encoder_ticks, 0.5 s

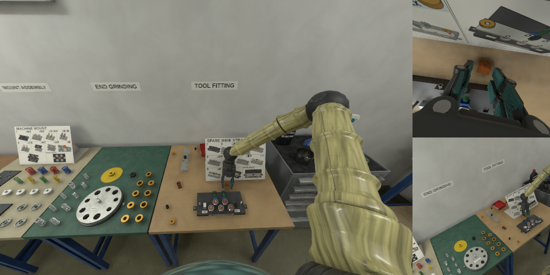R joints 113 43 27 105 -65 -46 61, 631 -325 915, -20 9 -98, -41 -91 0, 42. Torso joints 833. Base. Head -17 36. Camera 134 -27 1698, 78 -24 -58, -29 -96 0
3330,2535,2350,3247,1304,1528,2745,42,833,0,0,2048,1853,2453

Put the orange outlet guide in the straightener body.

3331,2535,2349,3249,1301,1531,2748,13,833,0,0,2048,1855,2453
